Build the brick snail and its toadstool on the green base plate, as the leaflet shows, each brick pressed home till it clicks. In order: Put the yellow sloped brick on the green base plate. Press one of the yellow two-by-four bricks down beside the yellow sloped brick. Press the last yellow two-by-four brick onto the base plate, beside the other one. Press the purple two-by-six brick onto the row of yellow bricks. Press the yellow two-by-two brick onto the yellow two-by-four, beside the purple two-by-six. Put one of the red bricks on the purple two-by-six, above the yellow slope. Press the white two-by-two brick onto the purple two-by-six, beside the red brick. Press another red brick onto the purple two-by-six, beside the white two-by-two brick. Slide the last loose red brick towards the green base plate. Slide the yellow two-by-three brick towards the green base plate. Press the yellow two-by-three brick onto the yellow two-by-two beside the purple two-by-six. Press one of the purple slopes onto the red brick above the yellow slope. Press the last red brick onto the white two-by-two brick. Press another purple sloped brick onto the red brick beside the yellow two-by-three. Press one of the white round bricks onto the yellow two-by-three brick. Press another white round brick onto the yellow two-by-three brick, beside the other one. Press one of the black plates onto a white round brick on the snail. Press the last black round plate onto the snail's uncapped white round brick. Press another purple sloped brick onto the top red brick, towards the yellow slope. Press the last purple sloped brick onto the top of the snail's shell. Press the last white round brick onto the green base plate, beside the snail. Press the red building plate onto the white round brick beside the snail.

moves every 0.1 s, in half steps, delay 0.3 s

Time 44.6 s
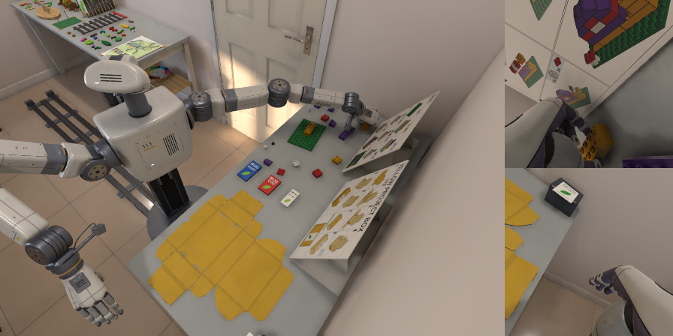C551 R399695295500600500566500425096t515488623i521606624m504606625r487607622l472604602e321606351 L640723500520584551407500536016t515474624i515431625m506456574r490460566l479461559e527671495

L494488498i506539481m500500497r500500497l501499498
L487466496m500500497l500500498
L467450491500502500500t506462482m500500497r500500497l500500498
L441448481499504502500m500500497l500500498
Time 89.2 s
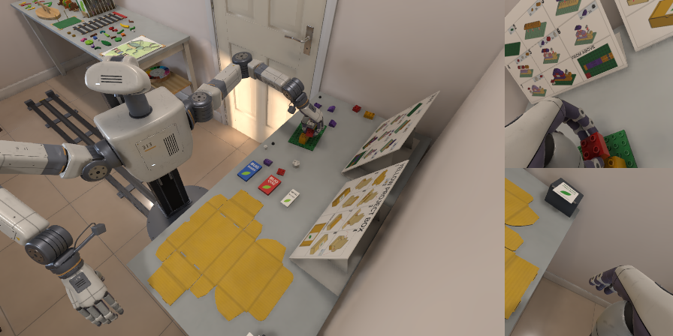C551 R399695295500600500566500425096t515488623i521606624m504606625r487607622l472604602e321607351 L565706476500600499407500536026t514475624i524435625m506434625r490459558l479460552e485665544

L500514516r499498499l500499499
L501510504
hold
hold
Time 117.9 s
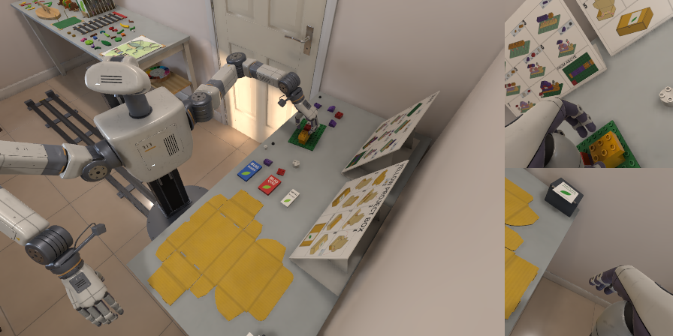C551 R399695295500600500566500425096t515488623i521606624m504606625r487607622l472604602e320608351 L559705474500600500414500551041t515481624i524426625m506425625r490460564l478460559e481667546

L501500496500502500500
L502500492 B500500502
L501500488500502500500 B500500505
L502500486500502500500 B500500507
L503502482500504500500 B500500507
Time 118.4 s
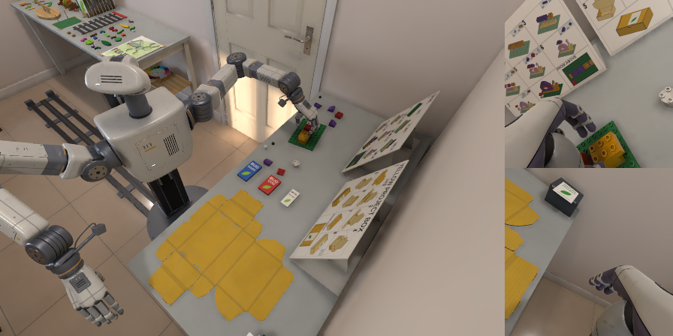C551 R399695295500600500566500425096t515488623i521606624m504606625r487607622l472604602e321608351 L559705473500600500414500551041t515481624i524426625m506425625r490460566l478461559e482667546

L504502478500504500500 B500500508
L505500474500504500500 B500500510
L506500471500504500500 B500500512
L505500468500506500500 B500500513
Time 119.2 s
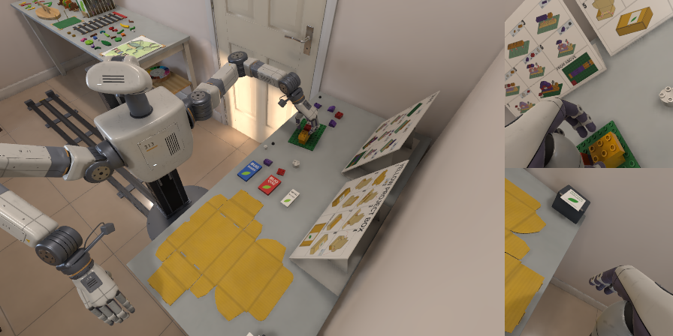C551 R408695296500600500571500429096t515488623i521606624m504606625r487607622l472604602e326607347 L559705473500600500414500551041t515481624i524426625m506425625r490460566l478461559e483667547

L507500452500508500500 B500500519
L508500450500508500500 B500500519
L508500448500510500500 B500500520
L509500446498510499500 B500500522
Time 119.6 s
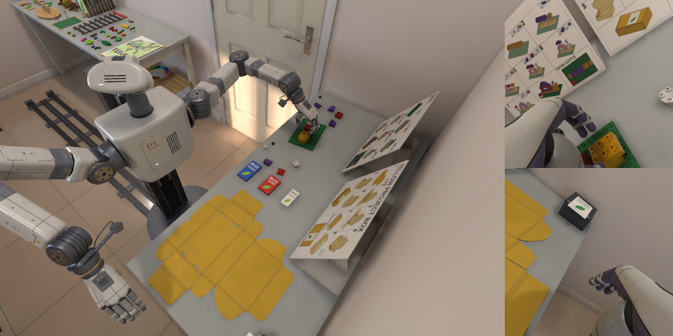C551 R416695297500600500575500433096t515488623i521606624m504606625r487607622l472604602e332607343 L559705473500600500414500551041t515481624i524426625m506425625r490460566l478461559e485666549

L509500446498510499500 B500500522
L508500442500510500500 B500500523
L508500440500510500500 B500500523
L508500440500510500500 B500500523
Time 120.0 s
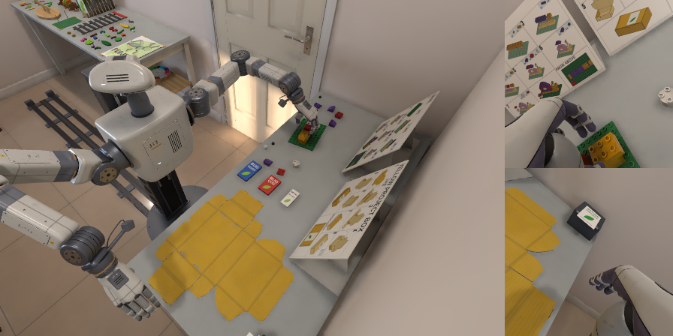C551 R424695298500600500578500438096t515488623i521606624m504606625r487607622l472604602e338607339 L559705473500600500414500551041t515481624i524426625m506425625r490460566l478461559e486667550

L508500440500510500500 B500500524
L509500438500510500500 B500500525
L509500438500510500500 B500500524
L509500436500510500500 B500500525
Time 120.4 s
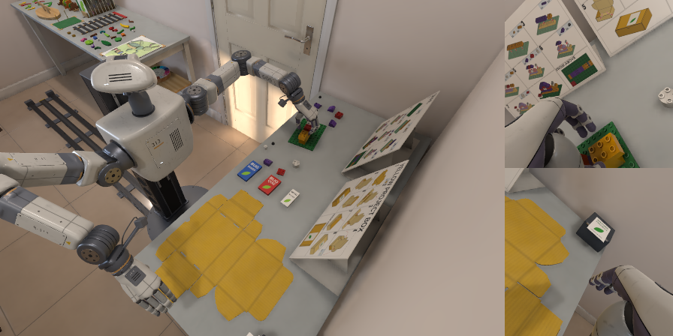C551 R436695301500600500583500444096t515488623i521606624m504606625r487607622l472604602e346607336 L559705473500600500414500551041t515481624i524426625m506425625r490460566l478461559e488667551

L509500436500510500500 B500500525
L509500438501512498500 B500500525
L508500440501512498500e538498469 B500500524
Re504494501 L508500440500510500500e538494467 B500500524
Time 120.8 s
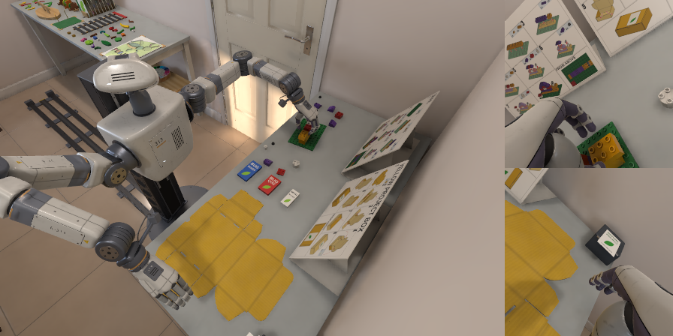C551 R445695304500600500586500450096t515488623i521606624m504606625r487607622l472604602e354607333 L559705473500600500414500551041t515481624i524426625m506425625r490460566l478461559e489668551

L509500438498510499500 B500500524
L508500440498510499500 B500500523
L510500443500510500500 B500500522
L507500444500510500500 B500500522
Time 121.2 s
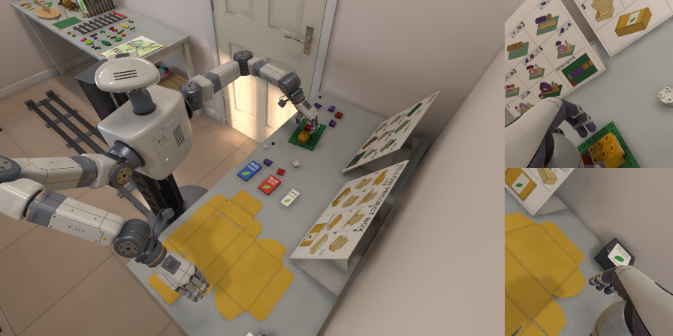C551 R455695309500600500590500456096t515488623i521606624m504606625r487607622l472604602e363607330 L559705473500600500414500551041t515481624i524426625m506425625r490460566l478461559e489667551

L507500446500510500500 B500500522
L508500448500508500500 B500500521
L508500450500508500500 B500500520
L507500452500508500500 B500500519
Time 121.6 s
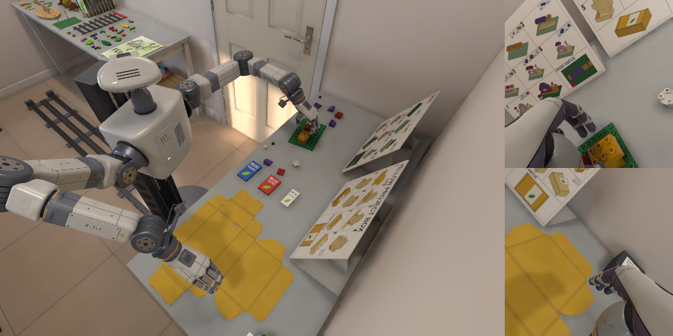C551 R466695314500600500593500463096t515488623i521606624m504606625r487607622l472604602e371607329 L559705473500600500414500552041t515481624i524426625m506425625r490460566l478461559e489668551

L507500454500508500500 B500500518
Re499500502 L506500456500508500500e524494473 B500500517
L507500460500506500500 B500500516
L506500464500506500500 B500500514
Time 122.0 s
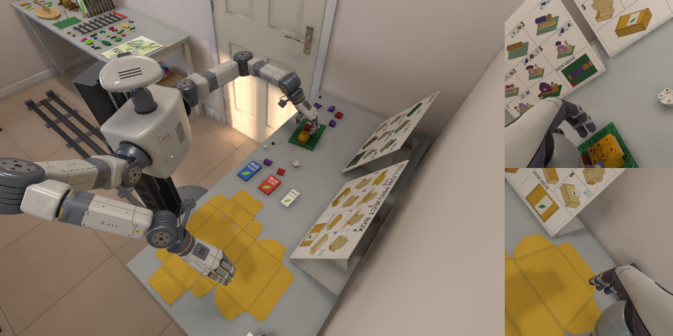C551 R472695318500600500595500468096t515488623i521606624m504606625r487607622l472604602e378607327 L559705473500600500414500551041t515481624i524426625m506425625r490460566l478461559e489668551

L505500466500506500500 B500500513
L504500470500506500500 B500500512
L504500472 B500500511
L502500478500504500500 B500500509
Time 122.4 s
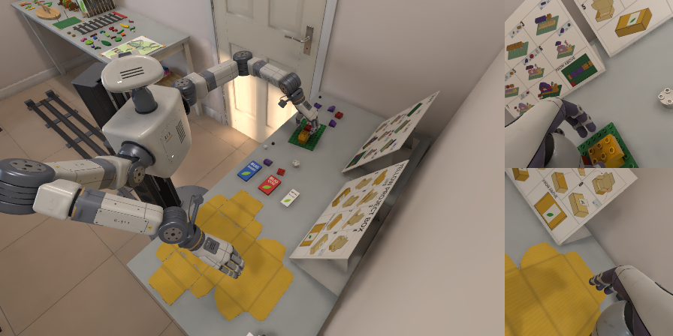C551 R478695322500600500596500473096t515488623i521606624m504606625r487607622l472604602e383607327 L559705472500600500414500551041t515481624i524426625m506425625r490460566l478461559e488668550

L503500480 B500500508
L502500484500504500500 B500500506
L502500486 B500500505
L501500490 B500500503
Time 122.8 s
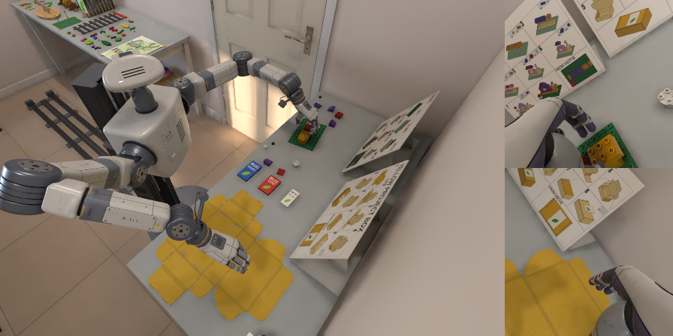C551 R482695324500600500597500476096t515488623i521606624m504606625r487607622l472604602e387607327 L559705472500600500414500551041t515481624i524426625m506425625r490460566l478461559e488668550

B500500502
L501500498
hold
hold
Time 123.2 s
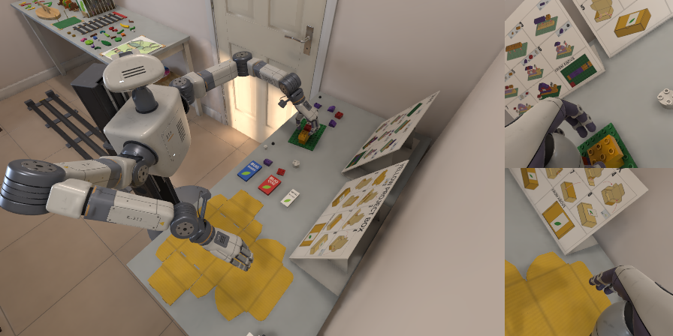C551 R483695326500600500597500477096t515488623i521606624m504606625r487607622l472604602e388607327 L559705472500600500414500552041t515481624i524426625m506425625r490460566l478461559e488668550

hold
L506490516500502500500t500499500
L515482537502504499500t501493500i500503500m500503500r500500499l501500499
L527484566502506499500t500497500i500501500m500501500r500499500l501500500
L535494584503506497500t500492499i500504499m500504499r500499498l500500499
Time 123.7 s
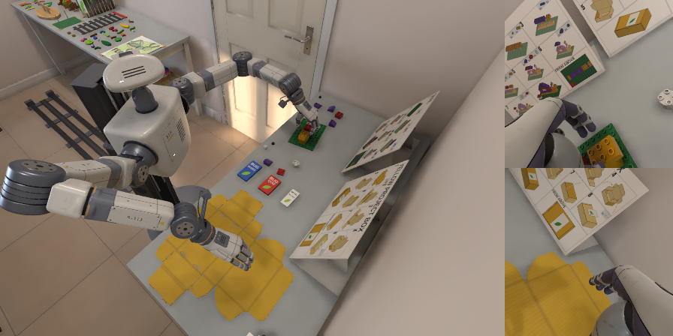C551 R484695326500600500597500477096t515488623i521606624m504606625r487607622l472604602e388607327 L559704473500600501415500552041t515481624i524426625m506425625r490460566l478461559e488668550

L540502596503508497500t500503500i500499500m501499500r500500501l500500501
L539506598505508497500
L539510600505508497500t500505501m500498501
L539512598505510497500e488500513
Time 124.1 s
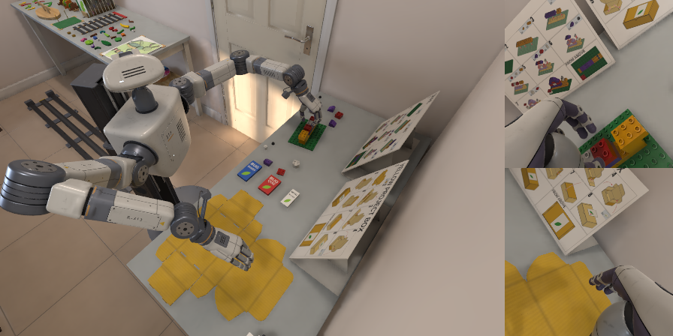C551 R484695326500600500597500477096t515488623i521606624m504606625r487607622l472604602e388607327 L566702488502600503417500556032t515475623i524429625m506428624r490459565l479461559e484668554

L540514601503510497500e491498510
L541514599503508497500
L539518598504508495500
L540520596505508495500
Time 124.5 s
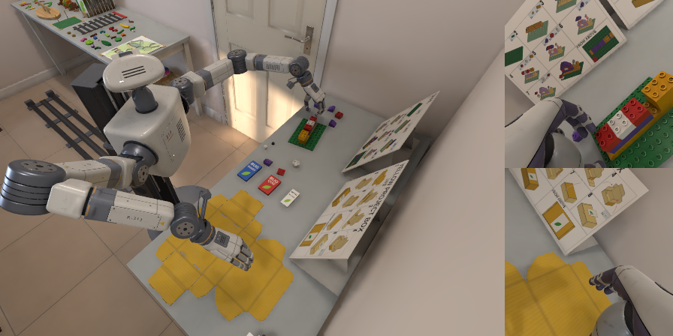C551 R483695326500600500597500477096t515488623i521606624m504606625r487607622l472604602e388607327 L575705511504600505421500562039t515480624i524427625m506426625r490460566l479461560e481668557

L537524591505508497500
L535526584505508497500
L528530570503508497500
L522532556503506497500
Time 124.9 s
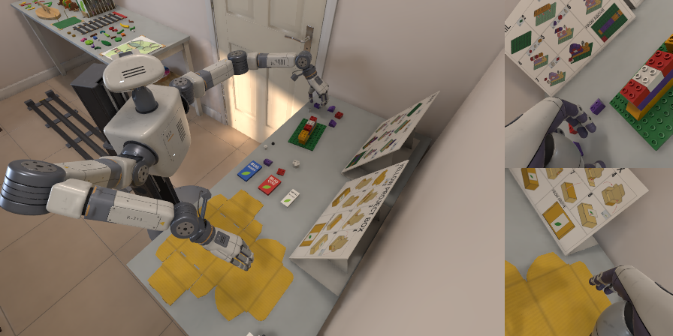C551 R484695326500600500597500477096t515488623i521606624m504606625r487607622l472604602e388607327 L582708528506600507424500565039t515480624i524427625m506426625r490460566l479461560e482670556

L513532535
L507532519
L504520507
hold
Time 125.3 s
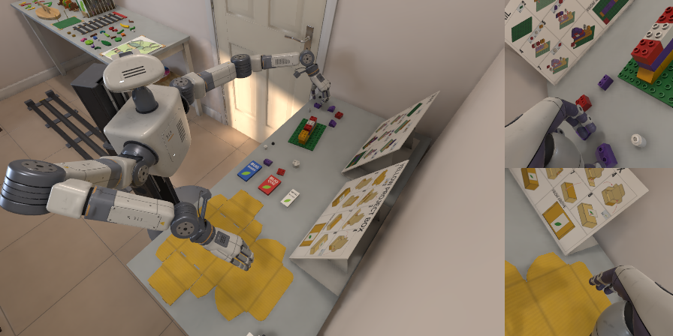C551 R484695326500600500597500477096t515488623i521606624m504606625r487607622l472604602e388607327 L586715540508599508427500568039t515480624i524427625m506426625r490460566l479461560e486673552

hold
hold
hold
hold
L498500499
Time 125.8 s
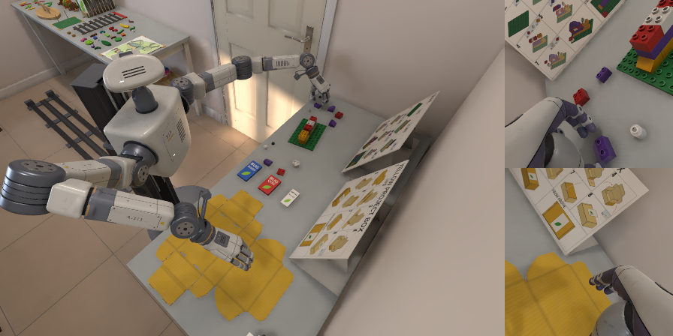C551 R484695326500600500597500477096t515488623i521606624m504606625r487607622l472604602e388607327 L587717541508599509427500568039t515480624i524427625m506426625r490460566l479461560e486674551

hold
L498500501
hold
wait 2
L502520499
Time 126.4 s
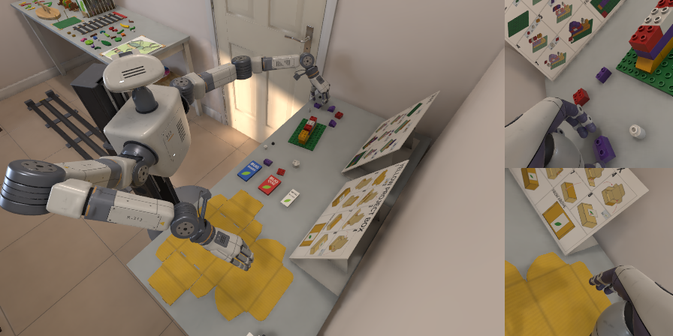C551 R484695326500600500597500477096t515488623i521606624m504606625r487607622l472604602e388607327 L586717541508599509427500568039t515480624i524427625m506426625r490460566l479461560e486674552

L502538499
L502538499500502500500
L502522501
L500508500
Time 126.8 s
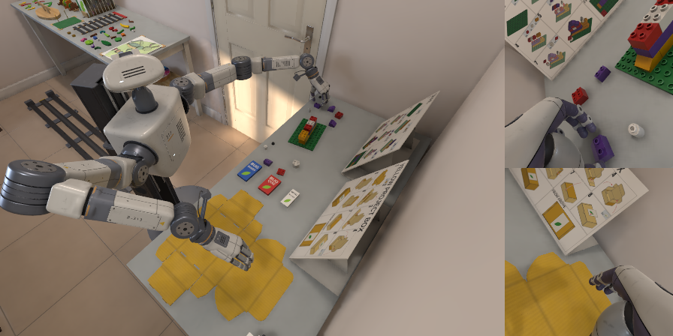C551 R483695326500600500597500477096t515488623i521606624m504606625r487607622l472604602e388607327 L586721541508599509427500568039t515480624i524427625m506426625r490460566l479461560e486675551

hold
hold
hold
Lt500494500i500504500m500505500
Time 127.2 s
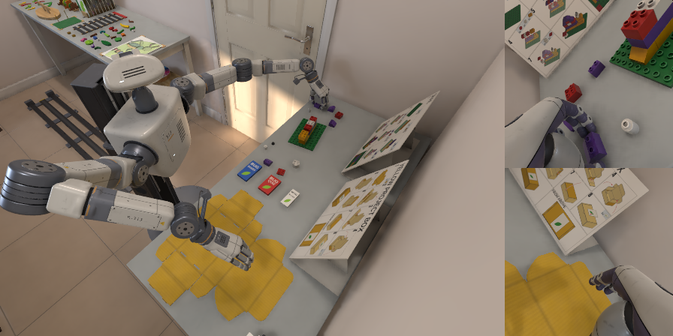C551 R484695326500600500597500477096t515488623i521606624m504606625r487607622l472604602e388607327 L587724541509599509428500569039t515480624i524427625m506426625r490460566l479461560e486677551

hold
Lt500494500i500504500m500505500
Lt500495500i500504500m500505500
Lt500501500i500504500m500501500
Lt500494499i500502500m500503499
Lt501480494i499507498m500508496r500500498l500500498
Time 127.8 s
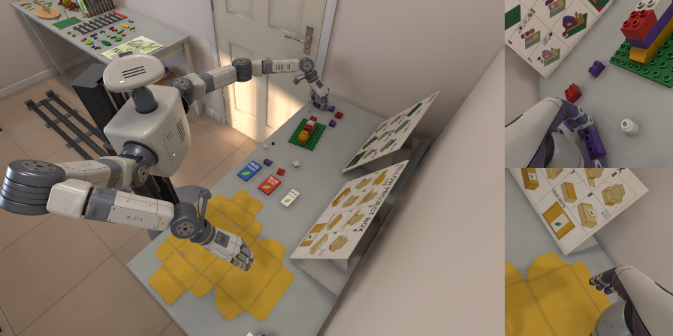C551 R484695326500600500597500477096t515488623i521606624m504606625r487607622l472604602e388607327 L587724541509599509428500569029t515475625i524431625m506431626r490460566l479461560e486677551

Lt503468488i498512496m500514494r500500497
Lt504467487i498515495m499516494r500500497l501500497
Lt503468487i498517495m499517493r500500497
Lr500500497l501499498
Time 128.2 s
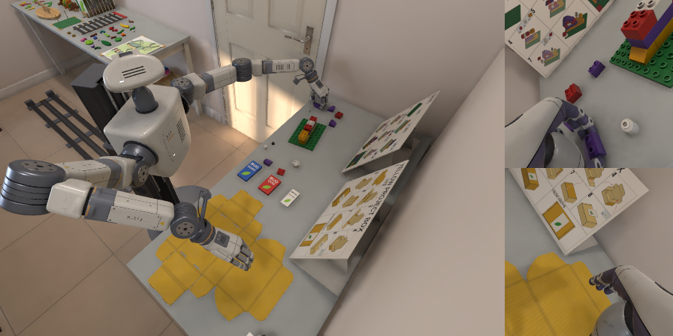C551 R484695326500600500597500477096t515488623i521606624m504606625r487607622l472604602e388607327 L587724541509599509428500569026t515473624i523432625m506432625r490460564l479460558e486677551

Lr500500497l500500498
Lr500500497l500500498
hold
L498490491500498500500r500499497l500499498
L492470475500496500500e487482515
